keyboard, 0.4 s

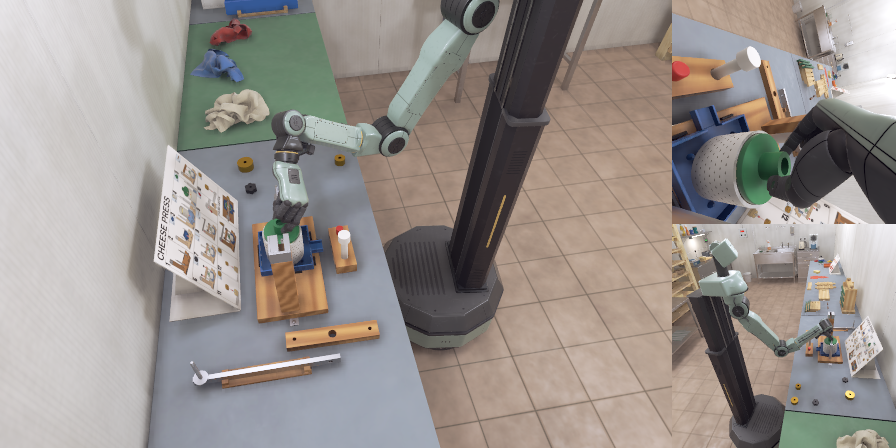R -175 959 846, -46 85 -26, 49 0 -87, 18, tips 20 31 148, 20 81 150, 8 54 76, -13 52 68. Base. Camera 1969, -2 75 66, 100 3 0

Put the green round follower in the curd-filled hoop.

> f10 x16
